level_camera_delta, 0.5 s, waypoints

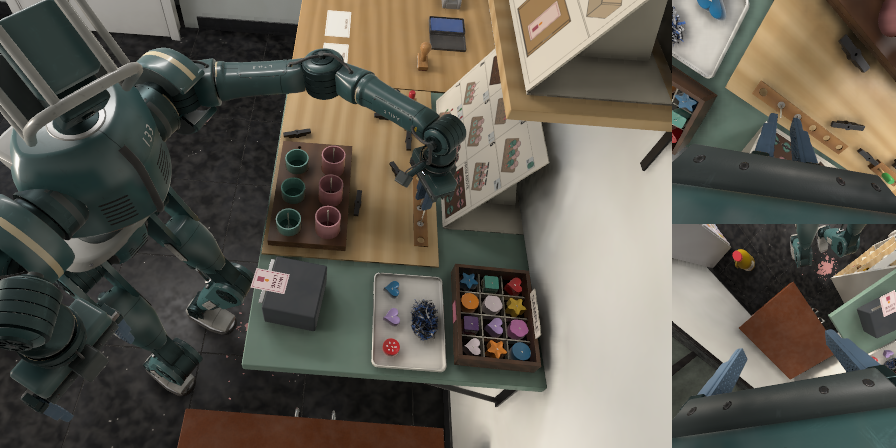R -299 715 208, 0 100 0, 48 0 88, 110. L 230 923 657, 0 100 0, -36 0 93, 19. Base. Camera 1031, 3 84 54, 100 -4 0

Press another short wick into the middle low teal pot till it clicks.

R500500500 L510513501500499499500 B500500500
